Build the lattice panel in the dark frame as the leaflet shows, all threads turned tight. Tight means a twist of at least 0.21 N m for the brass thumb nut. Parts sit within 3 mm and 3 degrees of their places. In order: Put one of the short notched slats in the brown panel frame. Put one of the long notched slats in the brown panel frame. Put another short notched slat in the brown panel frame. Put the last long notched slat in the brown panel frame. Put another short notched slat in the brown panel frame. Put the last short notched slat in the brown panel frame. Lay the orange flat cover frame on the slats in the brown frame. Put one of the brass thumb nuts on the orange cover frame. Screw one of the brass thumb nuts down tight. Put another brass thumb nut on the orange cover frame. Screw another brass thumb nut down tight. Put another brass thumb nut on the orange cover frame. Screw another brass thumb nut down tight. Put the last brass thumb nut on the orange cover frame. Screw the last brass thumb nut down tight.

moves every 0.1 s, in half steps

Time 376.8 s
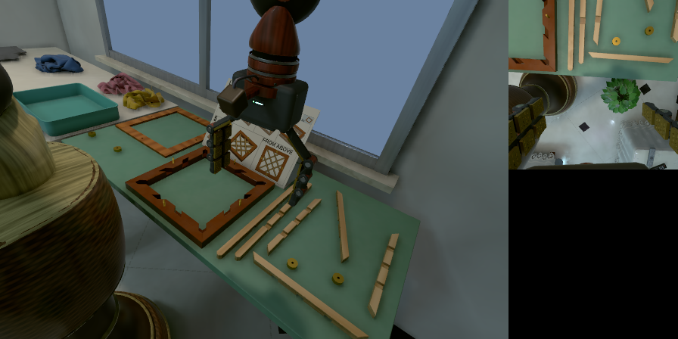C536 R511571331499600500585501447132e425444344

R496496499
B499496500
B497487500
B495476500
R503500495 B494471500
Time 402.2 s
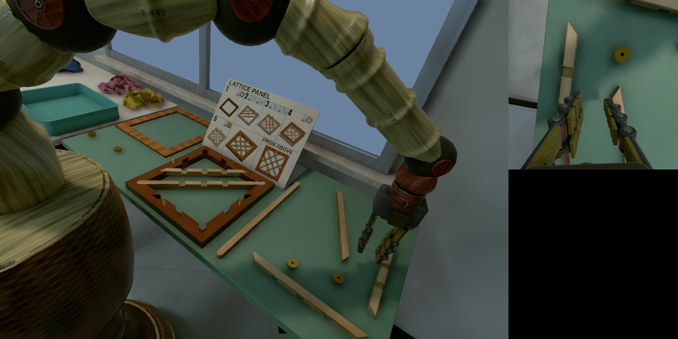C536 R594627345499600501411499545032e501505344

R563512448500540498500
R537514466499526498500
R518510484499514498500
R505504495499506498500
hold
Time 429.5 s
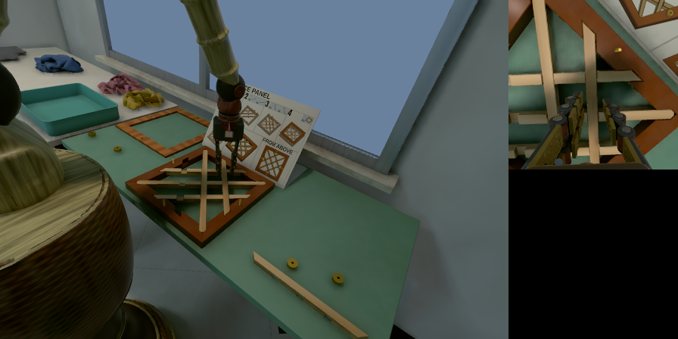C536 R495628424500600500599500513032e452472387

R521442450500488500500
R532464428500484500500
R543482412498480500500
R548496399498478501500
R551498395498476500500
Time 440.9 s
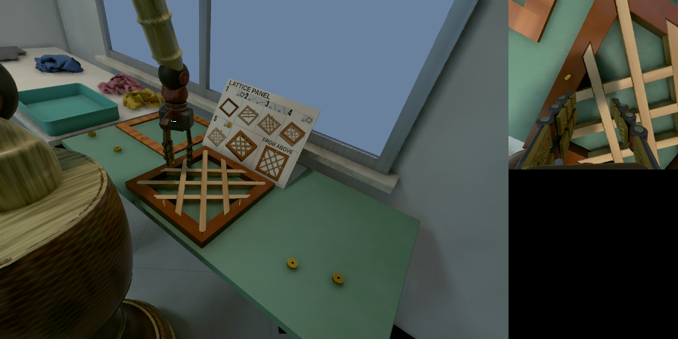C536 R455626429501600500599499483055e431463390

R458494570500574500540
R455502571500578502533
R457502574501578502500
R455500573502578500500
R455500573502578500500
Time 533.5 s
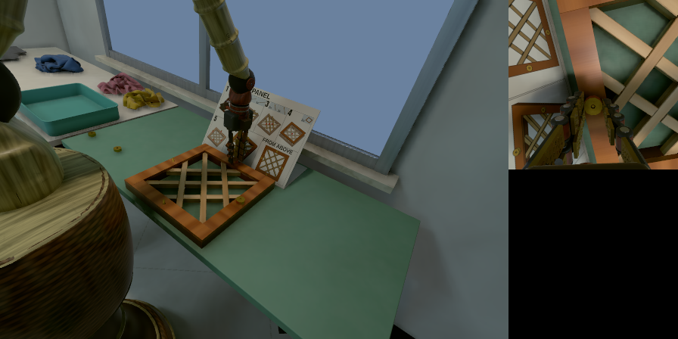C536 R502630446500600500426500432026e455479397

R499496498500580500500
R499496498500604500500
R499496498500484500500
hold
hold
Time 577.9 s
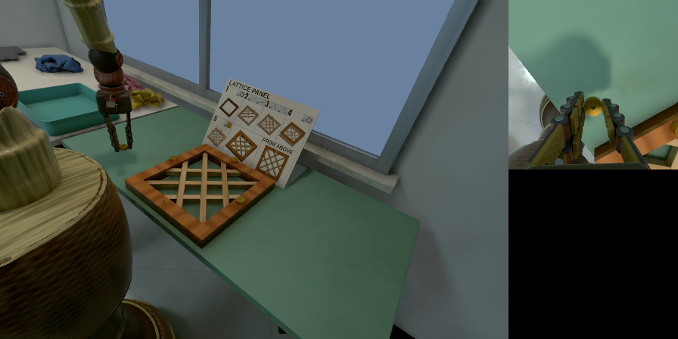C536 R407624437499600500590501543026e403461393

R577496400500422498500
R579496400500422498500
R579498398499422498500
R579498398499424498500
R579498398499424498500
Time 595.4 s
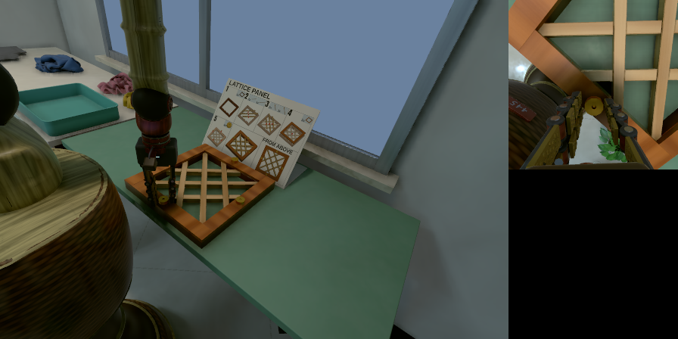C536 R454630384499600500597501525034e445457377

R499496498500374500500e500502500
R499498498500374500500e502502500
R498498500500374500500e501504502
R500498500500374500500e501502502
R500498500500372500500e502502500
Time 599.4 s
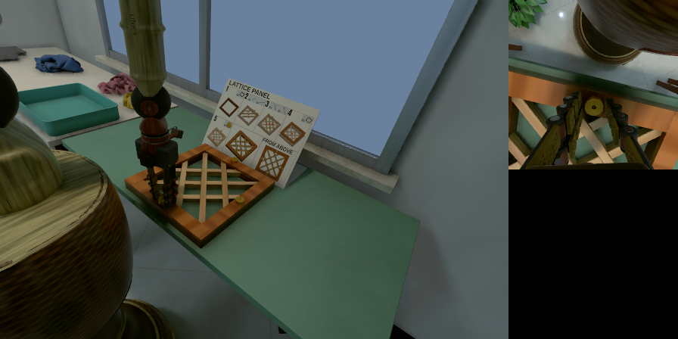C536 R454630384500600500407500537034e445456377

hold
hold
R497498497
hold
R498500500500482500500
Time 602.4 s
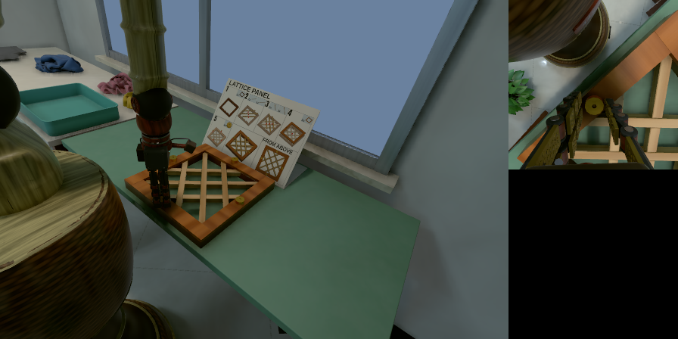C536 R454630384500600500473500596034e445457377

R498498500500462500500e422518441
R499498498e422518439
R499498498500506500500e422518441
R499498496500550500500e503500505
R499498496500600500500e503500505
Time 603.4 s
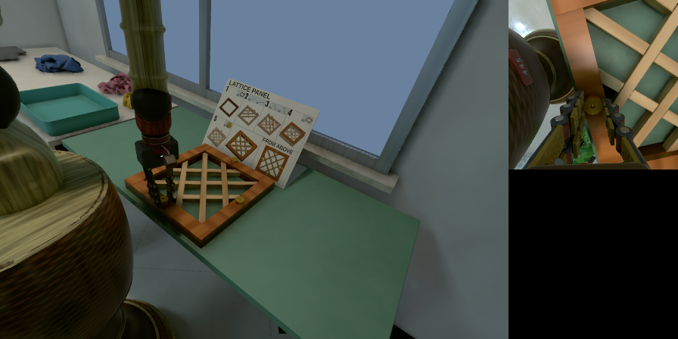C536 R454630384500600500584500554027e445457376

R499498498500630500500e508500508
R499498498500630500500
R499498498500628500500
R499498498500628502500
R500498498500628502500
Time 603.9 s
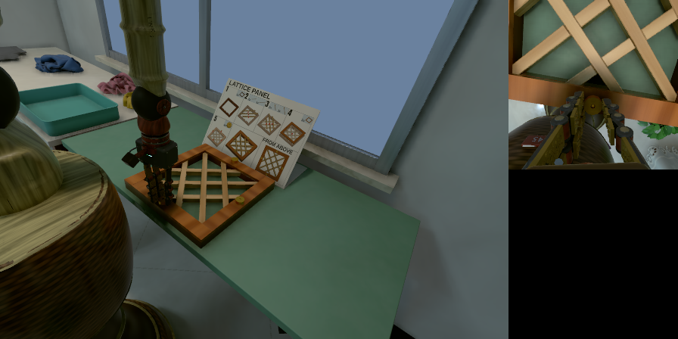C536 R454630384500600500585500447026e445457377

R500498498500628500500
R500498498500626500500
R500498498500626500500
R500498498502626499500
R500496498502626499500
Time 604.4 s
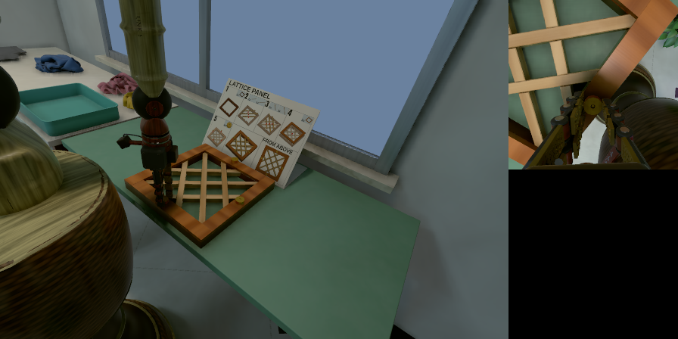C536 R453630384500600500489500401026e445457376

R501496496500626498500e499502498
R501496496500628500500e505500503
R501496496500628500500e507500506
R501496496500628500500e508500508
R501496496500626500500e501500504
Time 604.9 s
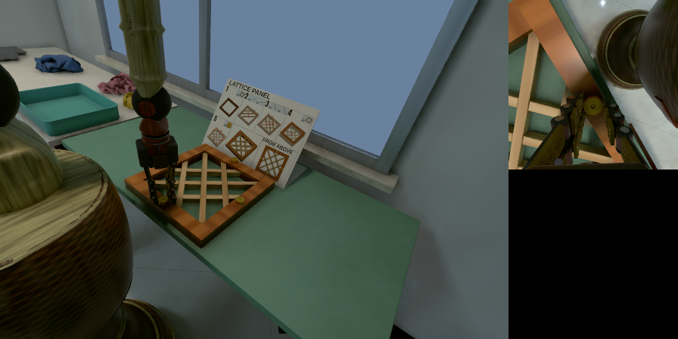C536 R453630384499600500406499467026e444457376

R501496496500626500500
R501496496498616500510
R501496496498578500507
R499496498500538500500
R499496498
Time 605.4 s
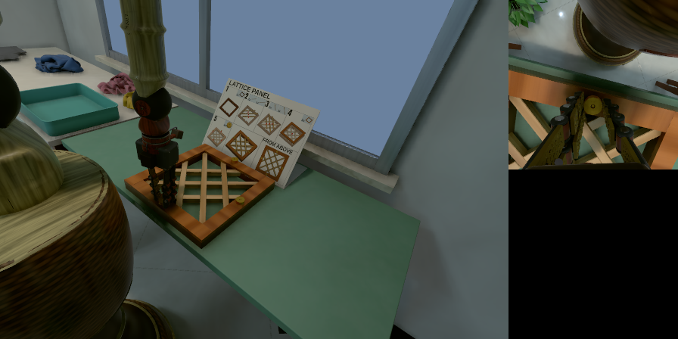C536 R454630384499600500407499537028e445457376

hold
hold
hold
hold
hold
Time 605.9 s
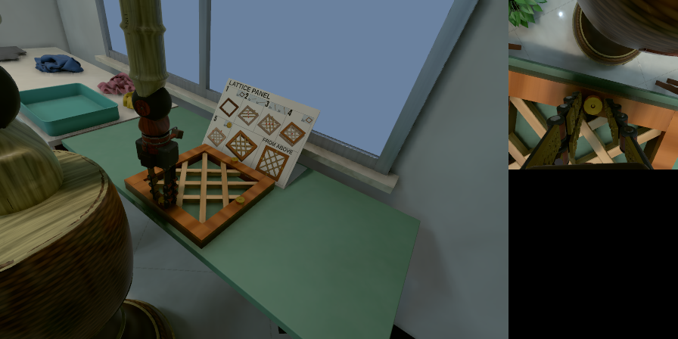C536 R454630384499600500407499536033e445457376

R499498498500450500500
R500498498500400500500
R500498498500374500500
R499498498500374500500
R497500497500374500500
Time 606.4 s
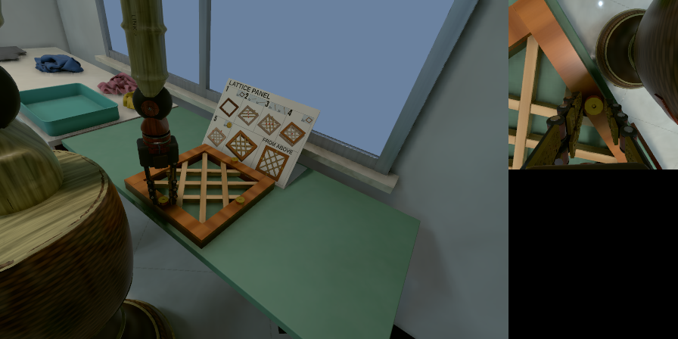C536 R454630384499600500413499450033e445456377

R496498499500374498500
R498498500502378500500
R499498498500382500500
R501498496500380500500
R499498498500376500500
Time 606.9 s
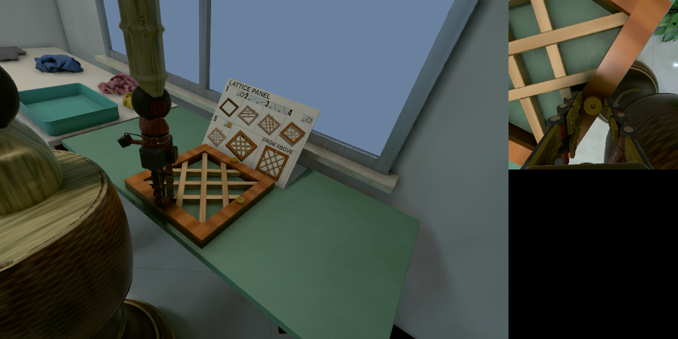C536 R454630383500600500504500400033e444457376

R500498500500374500500
R500498500500374500500
R500496498500374500500
R497496497500374500500e503502503
R499498498500374500500e505502505
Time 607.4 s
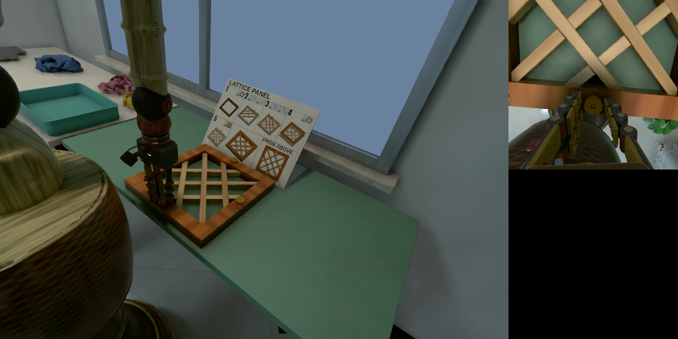C536 R454630384500600500592500460033e446457377

R499498498500374500500e503502503
R500498498500374500500e501502502
R498498500500374500500e500502502
R498498500500374500500e500502502
R499498498500374500500e501502502
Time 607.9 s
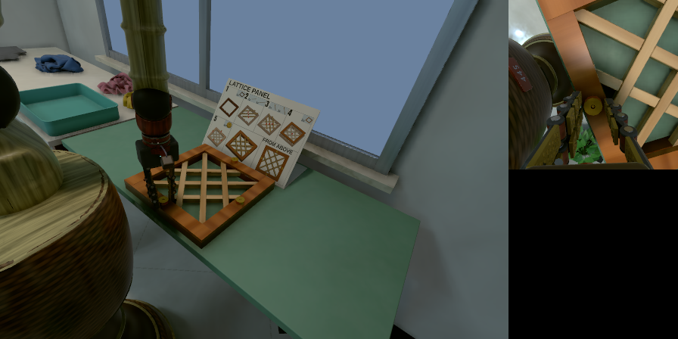C536 R454630384500600500576501565033e446457377

R499498498500374500500e501502502
R499498498500376500483e501502502
R498498500500410500500e501502502
R498498500500452500500e429516445
Re429516445
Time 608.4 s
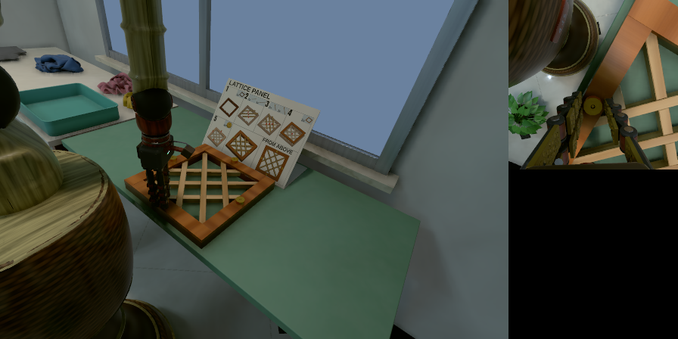C536 R454630384500600500513501599033e445457377

R499498498500496500500e429516445
R499498498500532500500e504502501
R500498498502580500500e503502503
R500498498500614500500e503500503
R500498498500626500500e503500503
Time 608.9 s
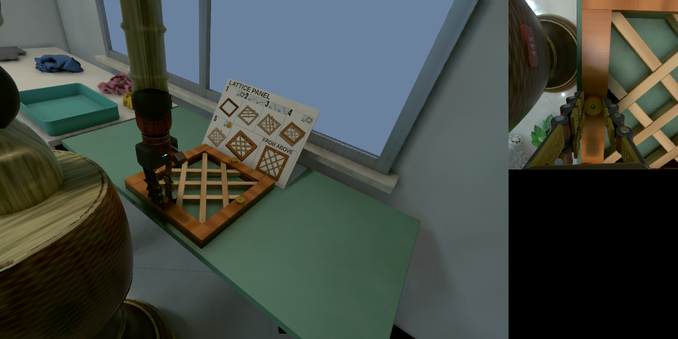C536 R454630384500600500565501576026e446457377

R499498498500626500500e503500505
R499496498500626500500e503502503
R499496498500624500500e503502503
R499496498500624500500e505502505
R499496498500624500500e501502502
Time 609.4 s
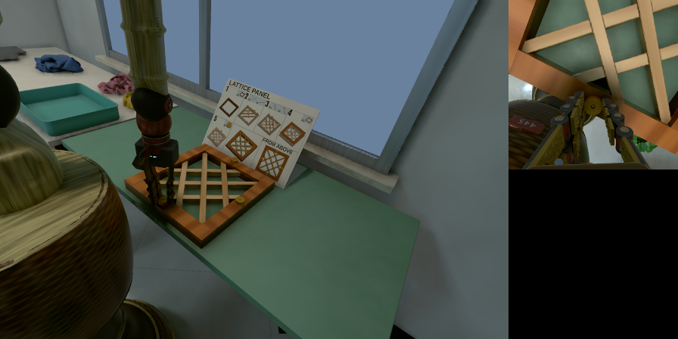C536 R454630384500600500597500476026e445457377

R499496498500626500500
R499496498500626500500
R498496500500624500500
R498496500500624500500
R498496500500624500500
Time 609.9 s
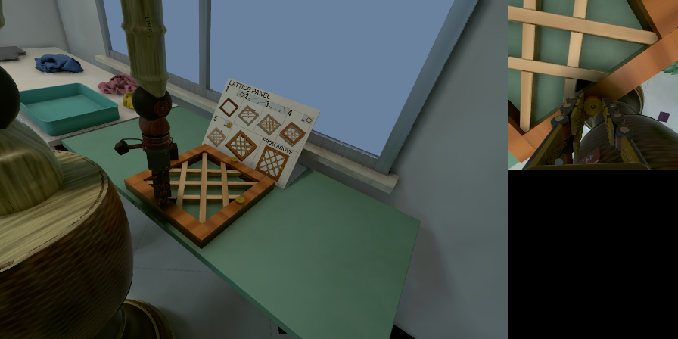C536 R454630384500600500522500402026e446457377

R498496500500626500500
R498496500500624500500
R498496500500612500500
R498496500500596500500
R498496500500574498500
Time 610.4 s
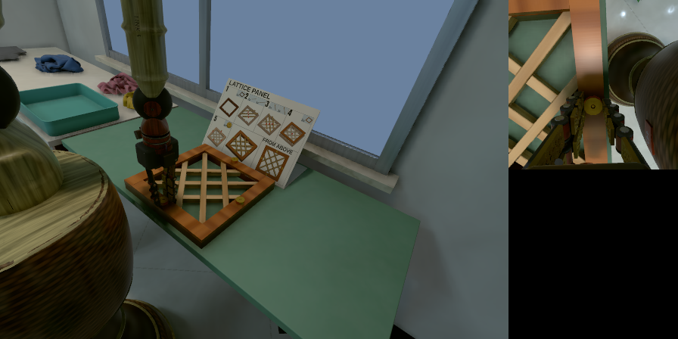C536 R454630384499600499431499427026e446457377

R498496500500554498500
R500496500502532499500
R500496498502514500500e490502489
Re460508469
hold
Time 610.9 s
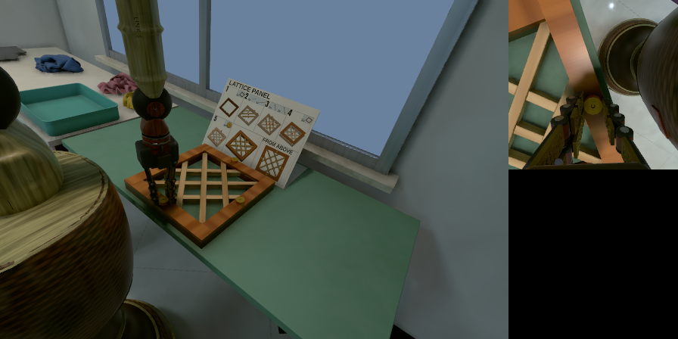C536 R454630384499600500419499442027e442457374

hold
hold
R500496498500540500500
R500496498500580500500
R500496500500602500500
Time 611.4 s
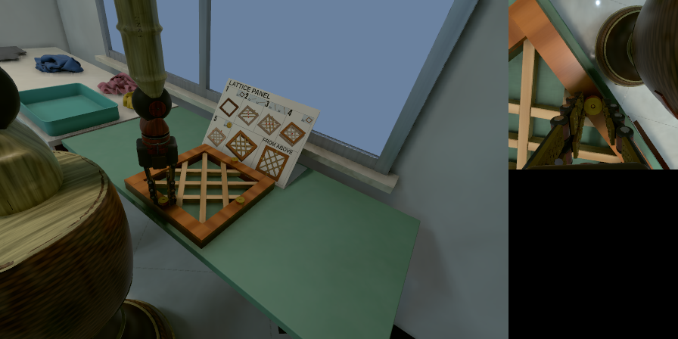C536 R454630384499600500404499474027e442457374

R500498500500604500500
R500498498500604500500
R500498498500598500500
R500498498500564498500
R499498498500528498500
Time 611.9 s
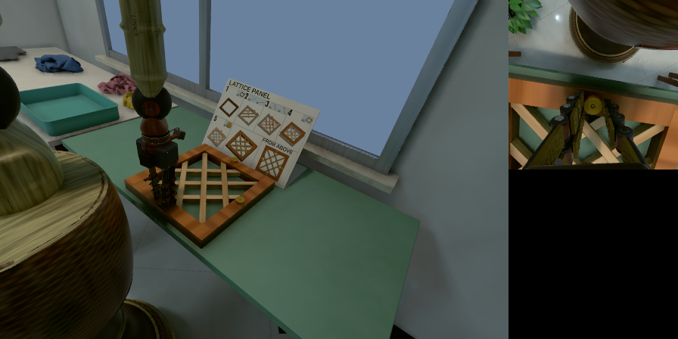C536 R454630384500600500411500545027e445457376

Re492502498
Re492506492
Re470508478
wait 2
R500498498500500500510
R500498498500500500507
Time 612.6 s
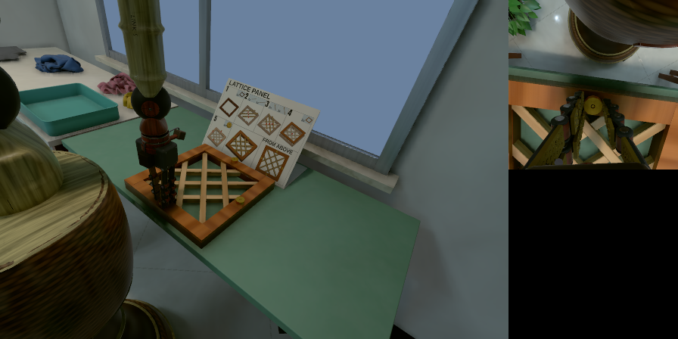C536 R454630384500600500411500546026e444457376

hold
hold
hold
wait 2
R498498500
hold
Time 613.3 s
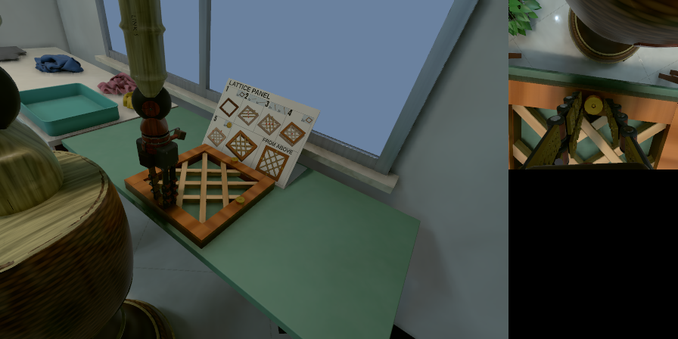C536 R454630384500600500411500546033e445457376

hold
hold
R499498498500450500500
R499498498500400500500
R499498498500378500500
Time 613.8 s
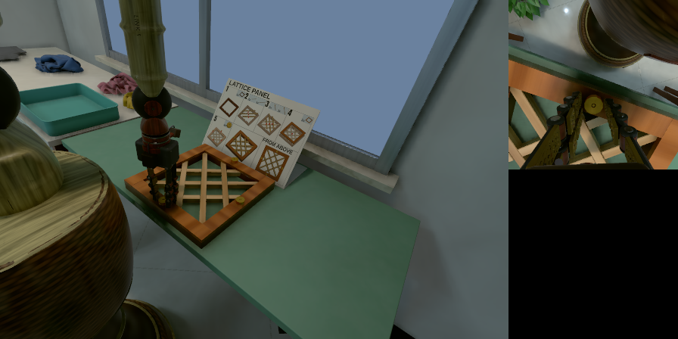C536 R454630384500600500401500515033e445457376

R499498498500382500500
R499498498500380500500
R499498498500376500500
R499498498500374500500
R500498500500374500500
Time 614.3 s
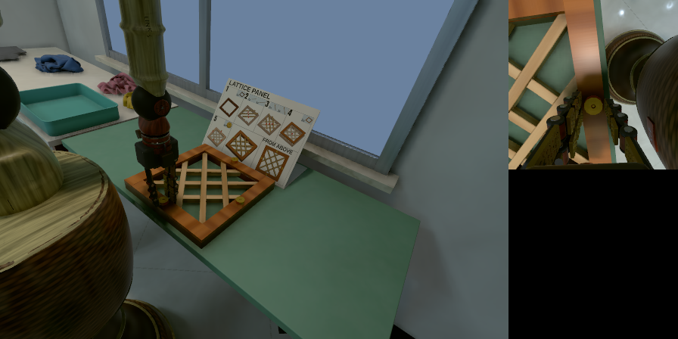C536 R454630384500600500441500419033e445457376

R499498498500374500500
R499498498500374500500e503502503
R499498498500374500500e507502504
R500498500500378500483e505502505
R500498500500410500500e503502503
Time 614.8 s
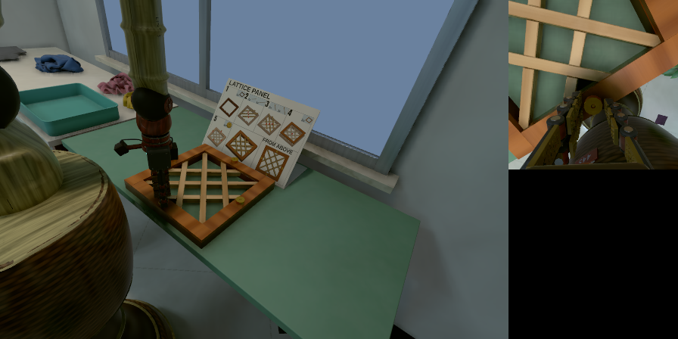C536 R454630384500600500546500411033e446457377

R499498498500452500500e501502502
R499498498500484500500e501502502
Re503502503
Re503502503
Re503502503
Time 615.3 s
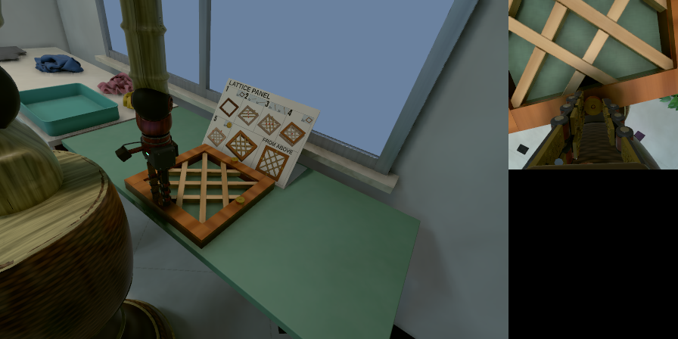C536 R454630384500600500564500423027e446457377

Re501502502
Re501500502
Re501502502
Re501502502
Re503502503
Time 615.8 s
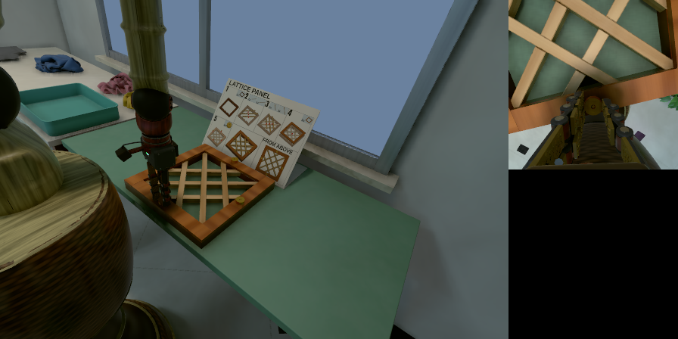C536 R454630384500600500564500423027e445457377

Re503502503
Re503502503
Re501502502
Re501502502
Re501502502
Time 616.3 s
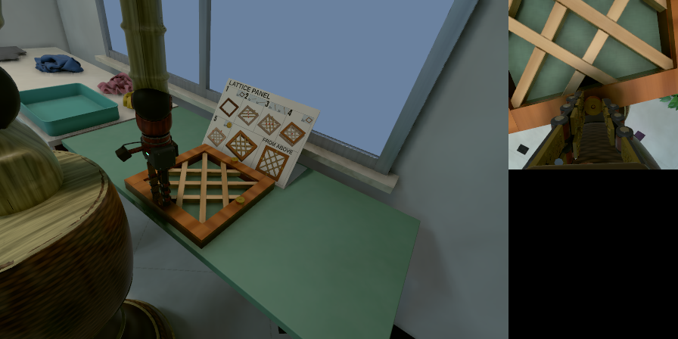C536 R454630384500600500564500423026e445457377

Re501502502
Re501502502
Re501502502
Re503502503
Re503502503
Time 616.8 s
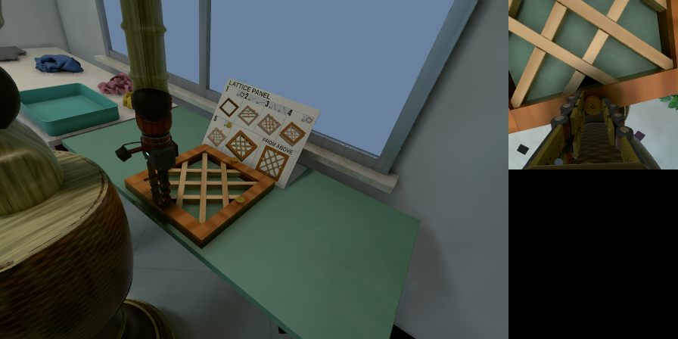C536 R454630384500600500564500423026e445457377

Re501502504
Re503500503
Re441512454
Re441512454
hold
hold
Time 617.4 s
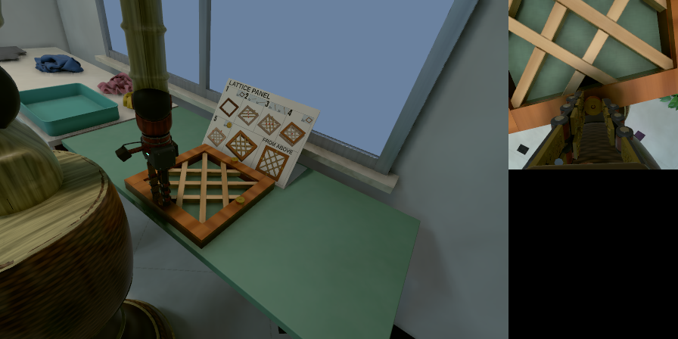C536 R454630384500600500564500423026e446457377

R499498498500524500500
R499496498500548500500
R499496498500562500500
R498498500500562500500
R498498500500548500500
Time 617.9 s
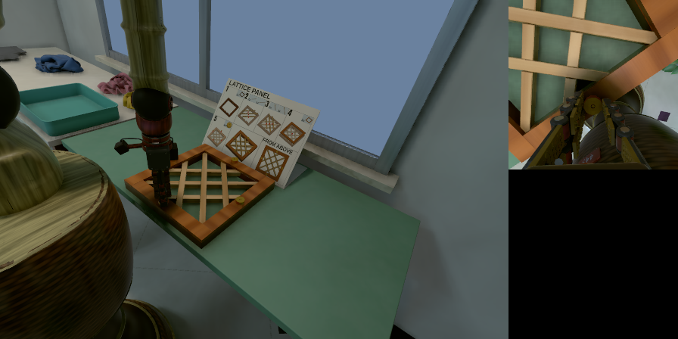C536 R454630384499600499527500404027e446457377

R498498500500532500500
R498498500502522500500
R500498500502522500500
R499498498500498500500
hold
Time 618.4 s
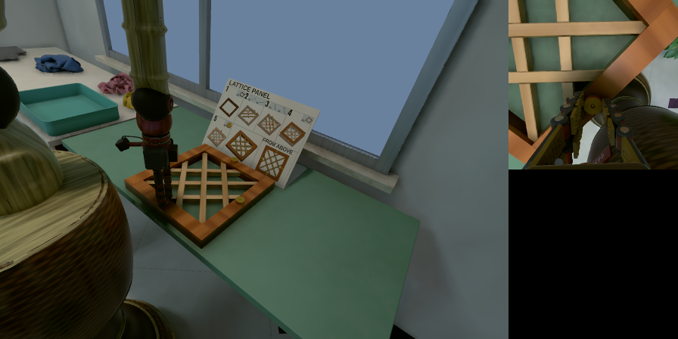C536 R454630384499600499517500401027e446457377

hold
hold
hold
R499498498500540500500
R499498498500580500500
R500498500500604500500
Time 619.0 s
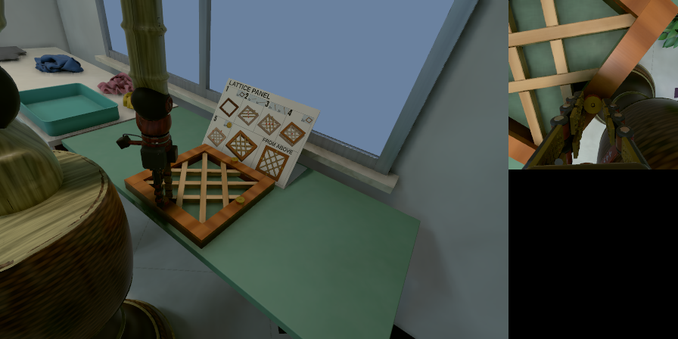C536 R453630384499600499492499400027e446457377

R500498498500602500500
R498498500500578500500
R499498498500552498500
R498498500500538498500
R498498500500536500500
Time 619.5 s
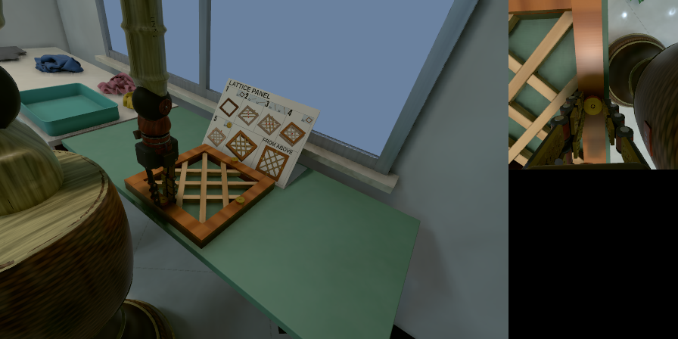C536 R454630383500600500436499423027e445457377

R499498498500536500500
R500498498500534500500
R499498498500522500500
hold
hold
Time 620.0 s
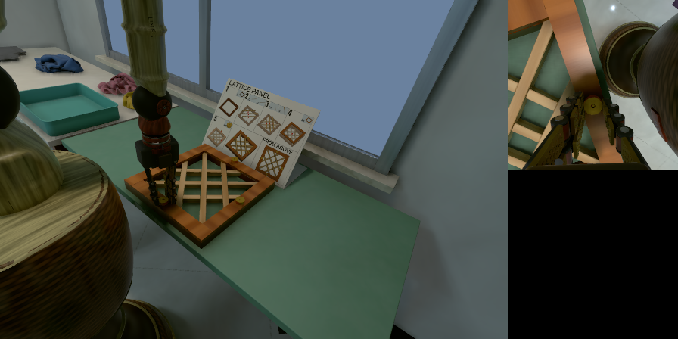C536 R454630384499600499421499439027e446457377

R499498498500508500500
R499498498500514500500
R499498498500518500500
R499498498500496500500
hold
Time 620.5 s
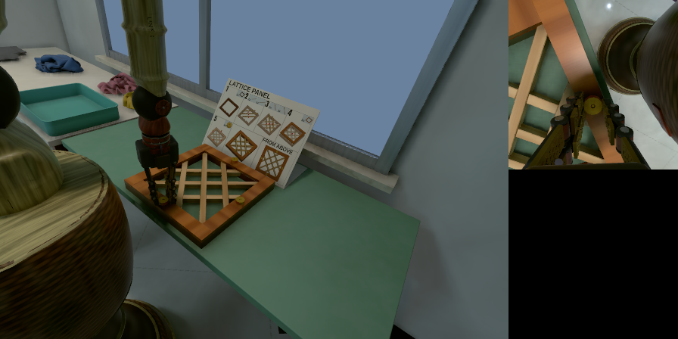C536 R454630384499600500417499444027e446457377

R498498500500492500500
hold
hold
R498498500500500500510
hold
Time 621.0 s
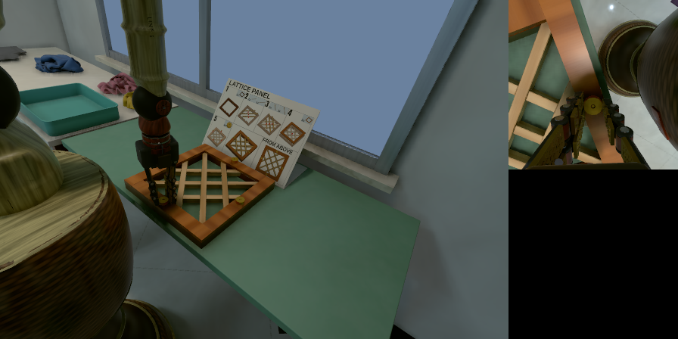C536 R454630384499600499419499442026e446457377

hold
hold
hold
hold
R499494498500500500514
